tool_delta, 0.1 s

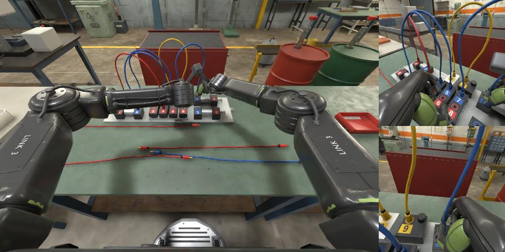R 38 460 640, -50 84 20, 26 -8 96, 0, tips 20 38 103, 19 58 105, 7 45 63, -10 42 57, -22 41 51. L -44 390 499, 27 83 49, 82 7 -57, 13, tips 17 -27 106, 17 -67 108, 6 -43 74, -10 -40 66, -21 -39 60. Base. Head 0 49. Camera 525, 0 75 66, 100 0 0

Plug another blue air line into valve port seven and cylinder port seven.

R497501501501500502500t498501501i501497500m500500504r500500502l500500502 L501499501500500500499t499500500i499499500m500500500r500500500l500500500 B500500500
